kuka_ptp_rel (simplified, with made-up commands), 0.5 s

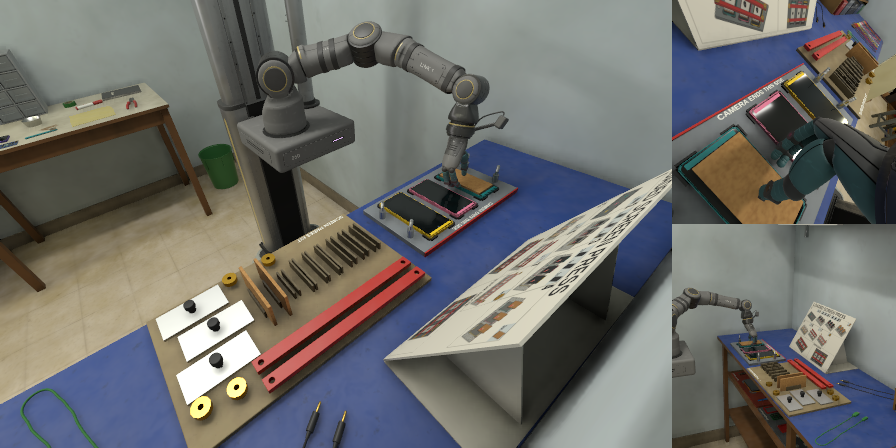R joints 121 -75 116 63 45 71 95, 551 214 819, 5 33 -94, 9 -94 -32, 28, tips 10 6 105, 20 47 105, 7 46 106. Torso joints 523. Base. Camera 945 -419 1288, -64 41 -64, 60 80 -9

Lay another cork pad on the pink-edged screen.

PTP_REL {A1 0.05, A2 -0.54, A3 0.03, A4 -1.52, A5 0.05, A6 0.71, A7 1.09}
GRIP(28.2)
